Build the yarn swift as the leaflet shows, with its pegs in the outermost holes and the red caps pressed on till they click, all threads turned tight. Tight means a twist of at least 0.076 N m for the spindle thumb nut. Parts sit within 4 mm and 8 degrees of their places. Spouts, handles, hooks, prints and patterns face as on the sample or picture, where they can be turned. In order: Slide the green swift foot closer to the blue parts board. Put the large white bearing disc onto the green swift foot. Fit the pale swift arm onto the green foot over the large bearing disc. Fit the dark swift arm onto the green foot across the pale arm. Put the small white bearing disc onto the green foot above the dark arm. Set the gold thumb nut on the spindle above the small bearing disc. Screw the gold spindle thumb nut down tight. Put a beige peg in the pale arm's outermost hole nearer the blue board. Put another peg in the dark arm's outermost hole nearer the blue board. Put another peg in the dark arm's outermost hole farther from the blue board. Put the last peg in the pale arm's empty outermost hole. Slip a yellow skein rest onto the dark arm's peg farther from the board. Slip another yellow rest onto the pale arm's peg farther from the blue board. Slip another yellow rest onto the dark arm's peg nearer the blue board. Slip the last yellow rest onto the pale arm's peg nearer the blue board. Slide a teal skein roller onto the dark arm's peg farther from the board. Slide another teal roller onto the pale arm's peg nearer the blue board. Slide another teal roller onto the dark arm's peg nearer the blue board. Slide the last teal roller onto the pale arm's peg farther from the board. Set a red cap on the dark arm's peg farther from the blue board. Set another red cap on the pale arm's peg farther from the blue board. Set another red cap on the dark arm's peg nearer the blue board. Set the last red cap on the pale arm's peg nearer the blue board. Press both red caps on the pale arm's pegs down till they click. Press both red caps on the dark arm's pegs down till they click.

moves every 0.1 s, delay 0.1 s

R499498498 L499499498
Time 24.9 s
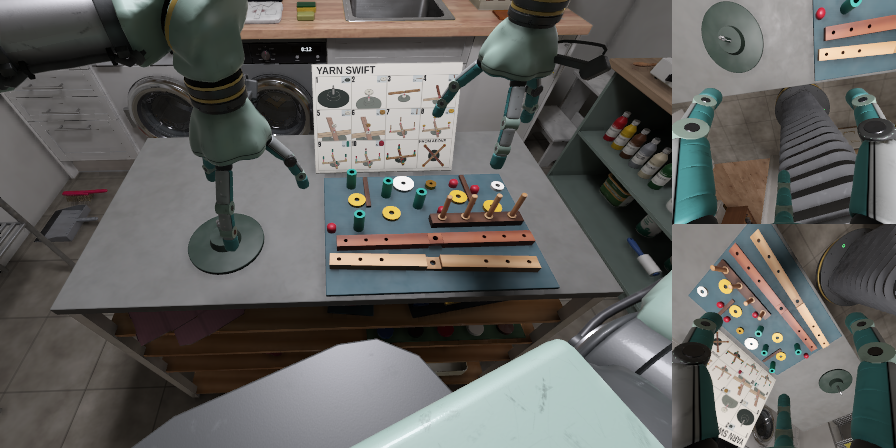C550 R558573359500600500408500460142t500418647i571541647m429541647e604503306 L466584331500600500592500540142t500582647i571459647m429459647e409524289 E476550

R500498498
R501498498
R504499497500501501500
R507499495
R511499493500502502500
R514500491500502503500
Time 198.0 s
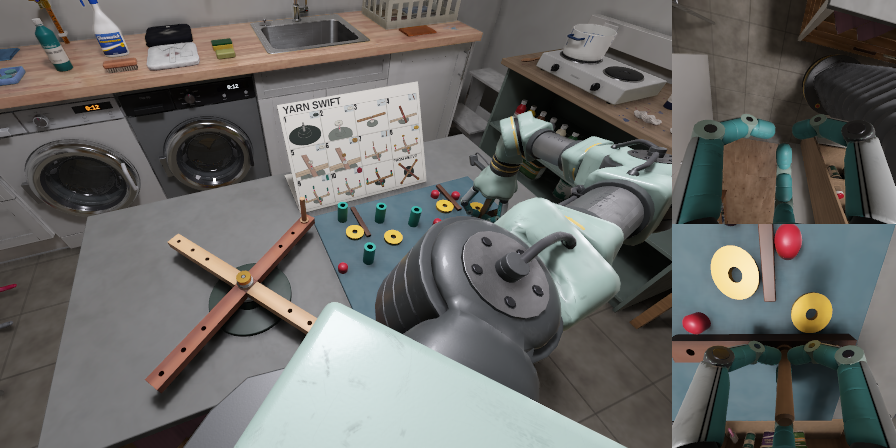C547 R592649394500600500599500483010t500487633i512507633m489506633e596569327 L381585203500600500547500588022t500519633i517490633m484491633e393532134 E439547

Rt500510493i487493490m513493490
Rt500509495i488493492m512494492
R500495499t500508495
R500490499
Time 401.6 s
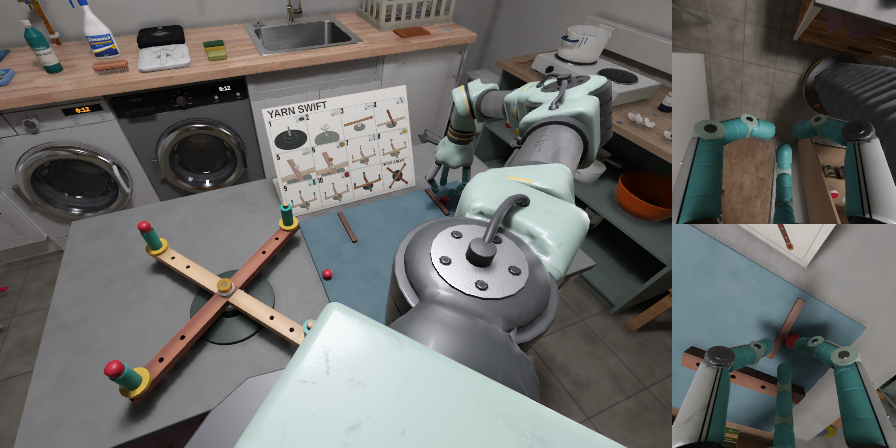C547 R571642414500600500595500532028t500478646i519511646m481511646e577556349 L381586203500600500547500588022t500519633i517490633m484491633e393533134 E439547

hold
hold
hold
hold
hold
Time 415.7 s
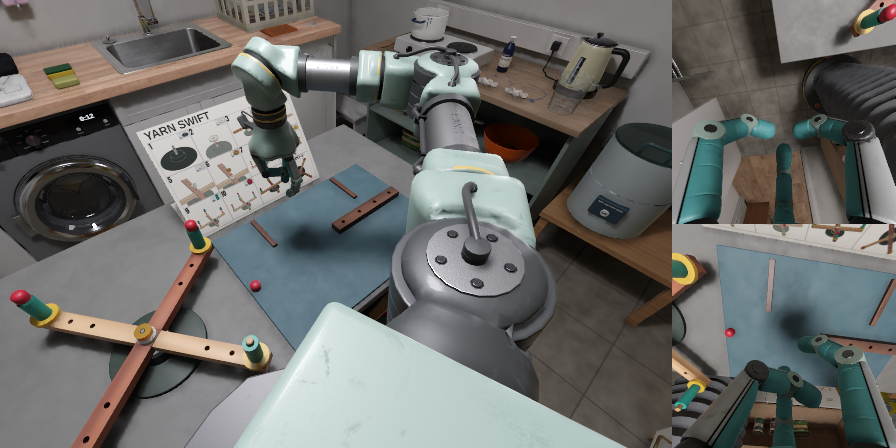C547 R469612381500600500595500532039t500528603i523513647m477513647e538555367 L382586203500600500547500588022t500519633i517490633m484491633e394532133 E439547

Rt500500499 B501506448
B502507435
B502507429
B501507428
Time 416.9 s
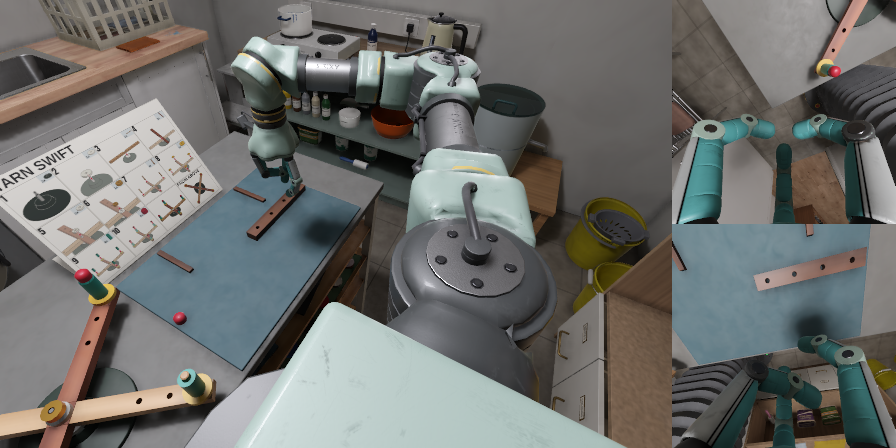C547 R469612381500600500595500532039t500528602i523513647m477513647e538555367 L381586203500600500547500588022t500519633i517490633m484491633e394532134 E439547

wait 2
Rt500500499
E512500
E538500
E573500
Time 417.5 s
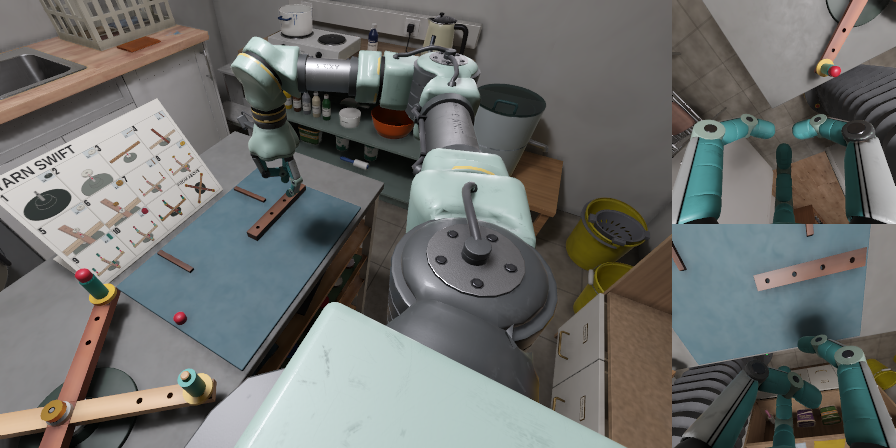C547 R470612381500600500595500531039t500528602i523513647m477513647e539555367 L381586203500600500547500588022t500519633i517490633m484491633e393532134 E440547

Rt500500501 E604500
E622500
E620500
E598500
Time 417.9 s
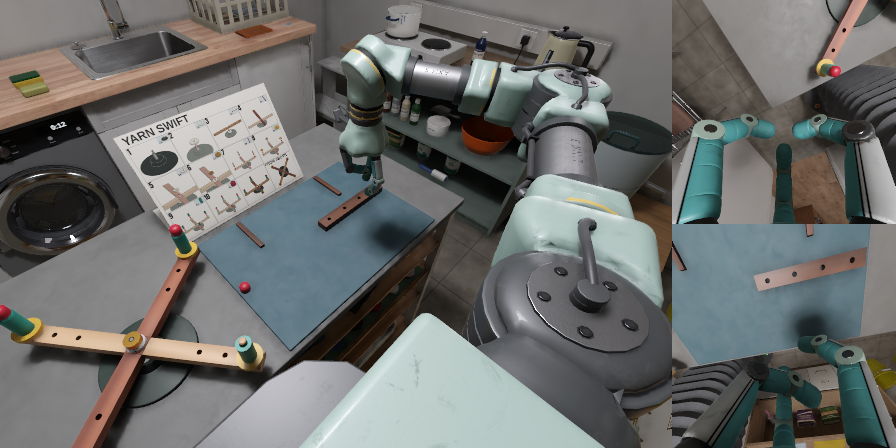C547 R522612382500600500600500498039t500528603i523513647m477513647e583555346 L380586244500600500574500568022t500519633i517490633m484491633e368532174 E459547

E562500
hold
hold
hold
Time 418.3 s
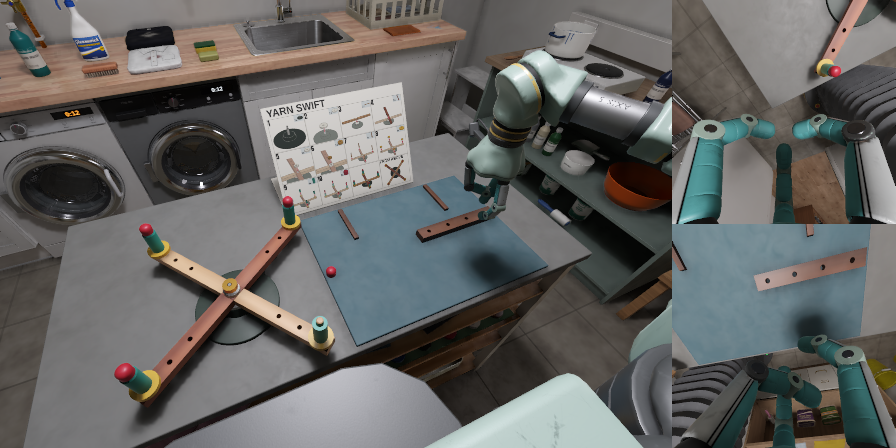C547 R570612366500600500594500466039t500529603i523513647m477513647e616554312 L391586281500600500592500540022t500519633i517490633m484491633e357532220 E478547

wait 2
Rt500500499
Rt500499501i501500500
Rt500490517i508505503m492504503
Rt500462541i524514505m476514505
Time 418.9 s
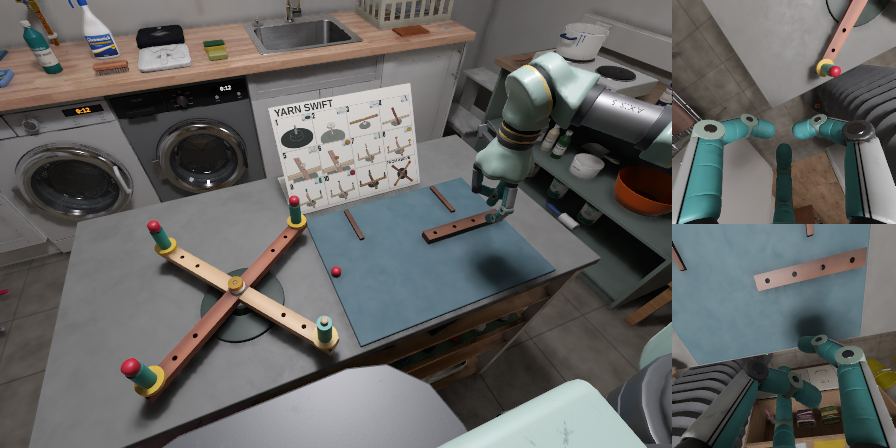C547 R572612365500600500593500464039t500528604i523514647m476514647e617554310 L392586283500600500592500539022t500519633i517490633m484491633e357532221 E479547

Rt500421545i538522502m462522502
Rt500404524i538522497m462522497
Rt500432504i526515495m474515495
Rt500465494
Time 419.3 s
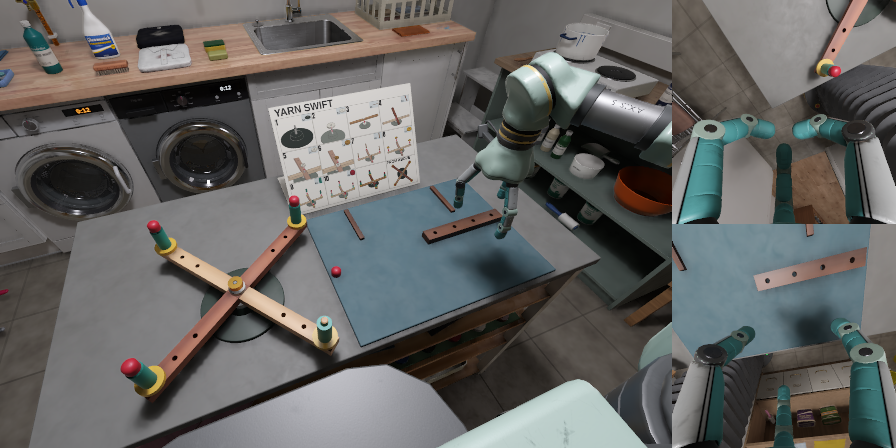C547 R572612365500600500593500464122t500438652i563537650m437536650e617554310 L392586283500600500592500539022t500519633i517490633m484491633e357532221 E479547

hold
Rt500495498
hold
Rt500507500i496498500m504498500
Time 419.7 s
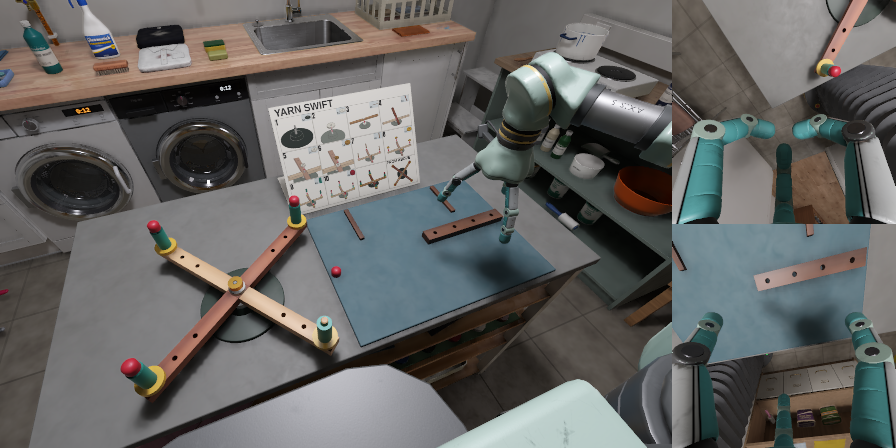C547 R572612365500600500593500464142t500418647i571541647m429541647e617554310 L392586283500600500592500539022t500519633i517490633m484491633e357532221 E479547

R499496498t500513500i490494500m510494500
R497493498i491495499
R494492498t500508499i492495499m508495499
R490493498t500506499i492495499m508495499
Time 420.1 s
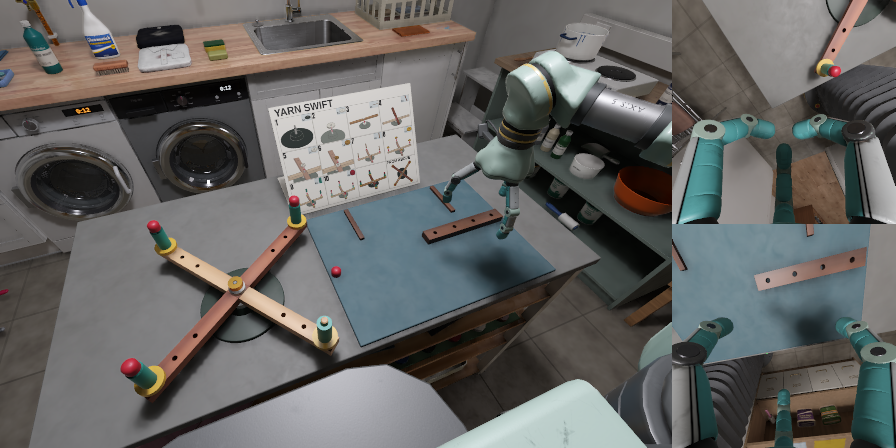C547 R572611364500600500593500464122t500432647i560535647m440534647e617554310 L392586283500600500592500539022t500519633i517490633m484491633e357532221 E479547

R483497497t500505500i491494500m509495500
R476502496t500505500i490494500m510495500
R470507495t500506500i490494500m510494500
R466511494t500507500i490494500m510494500
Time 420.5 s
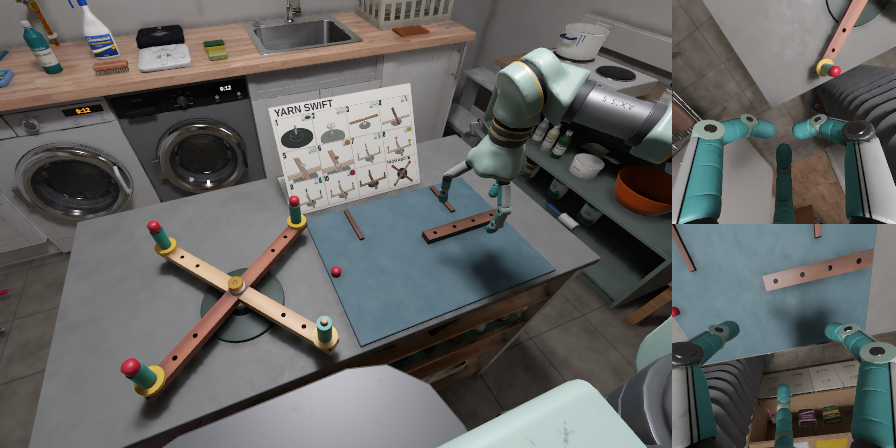C547 R567611364500600500593500464103t500438647i550528647m450529647e616554312 L392586283500600500592500539022t500519633i517490633m484491633e357532222 E479547

R463514493t500508500i490494500m510494500
R462516493500501500500t500508500i490494496m510494496
R461517493t500508500i489494491m510494492
R462518494t500508500i489494487m511494487
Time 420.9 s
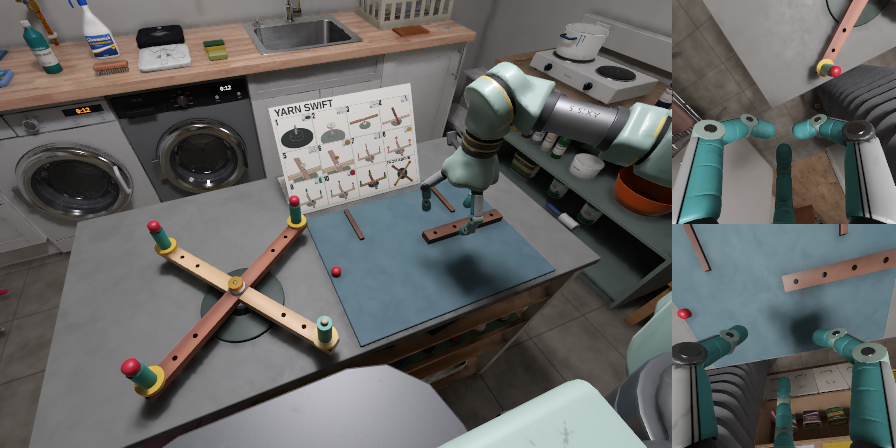C547 R555616362500600500593500464072t500449646i535520643m465520643e610557318 L392586283500600500592500539022t500519633i517490633m484491633e357532221 E479547

R462518494t500511495i490495490m510494490
R462518494t500512492i491495495m510495494
R461518493t500511489i492496498m508495498
R461518493t500513490i495497499m505497499
